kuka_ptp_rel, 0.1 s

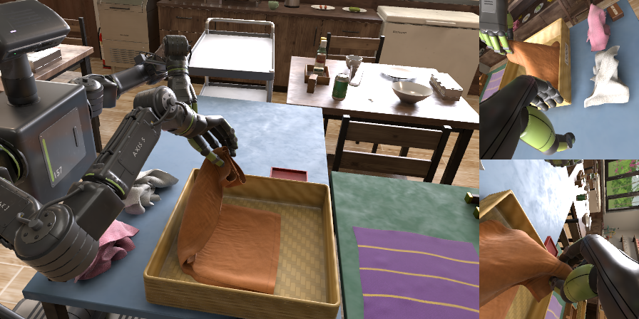R joints 96 31 -68 109 78 -68 -19, 489 -2 209, 60 -2 -80, 4 100 1, 7, tips 17 39 123, 21 62 126, 4 61 125, -13 56 122, -27 58 109. L joints 79 75 -44 129 116 -82 -7, 315 219 169, 0 1 -100, -41 91 1, 52, tips 15 -14 124, 21 -80 125, 4 -80 125, -12 -81 122, -28 -83 109. Torso joints 245. Base. Camera 625 -737 667, -11 85 -52, 99 16 5

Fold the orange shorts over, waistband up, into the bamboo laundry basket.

R: PTP_REL {A1 0.51, A2 0.30, A3 0.30, A4 1.76, A5 -0.54, A6 -0.51, A7 1.37}
R: GRIP(0.1)
L: GRIP(51.5)
